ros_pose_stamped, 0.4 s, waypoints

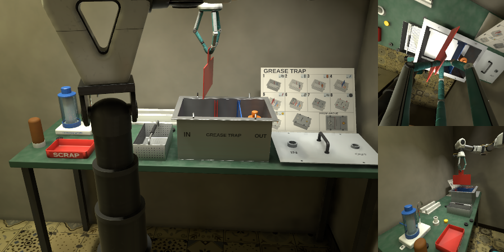R 394 -379 393, 1 0 -100, -43 -90 0, 0, tips 0 -7 198, 4 3 199, -3 3 198. Base. Camera -801 -38 610, 90 -19 -39, -22 -98 -1
pose: {position: {x: 0.3936, y: -0.3788, z: 0.3929}, orientation: {x: -0.975, y: 0.222, z: -0.003, w: 0.001}}
gripper: {position: 0.0000}
thumb: {thumb_x: 0.0000, thumb_y: -0.0068, thumb_z: 0.1979}
index: {index_x: 0.0038, index_y: 0.0031, index_z: 0.1988}
middle: {middle_x: -0.0035, middle_y: 0.0031, middle_z: 0.1984}
base: {forward: 0.0000, left: 0.0000, turn_left: 0.000}

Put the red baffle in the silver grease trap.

pose: {position: {x: 0.3623, y: -0.3989, z: 0.3589}, orientation: {x: -0.989, y: 0.148, z: 0.002, w: 0.001}}
gripper: {position: 0.0415}
thumb: {thumb_x: 0.0000, thumb_y: 0.0185, thumb_z: 0.1864}
index: {index_x: -0.0274, index_y: -0.0160, index_z: 0.1802}
middle: {middle_x: 0.0274, middle_y: -0.0159, middle_z: 0.1804}
